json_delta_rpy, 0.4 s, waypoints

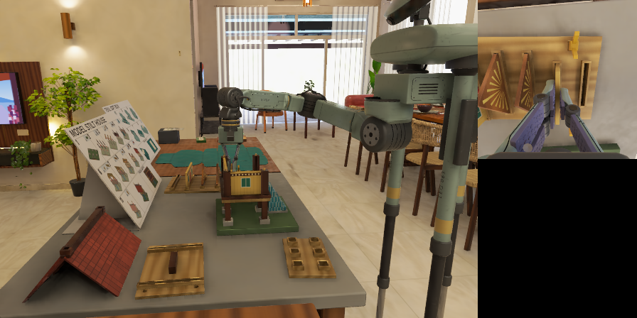R 686 -173 62, 0 0 -100, -100 7 0, 5. Base. Camera 742 996 384, -7 -97 -24, -100 7 -2

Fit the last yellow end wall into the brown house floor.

{"arm": {"position": {"x": -5.4, "y": 68.6, "z": 80.9}, "rotation": {"roll": 0.0, "pitch": 0.2, "yaw": -27.5}, "grip": 0.00}, "base": {"forward": -0.2, "left": 0.1, "turn_left": 0.0}}
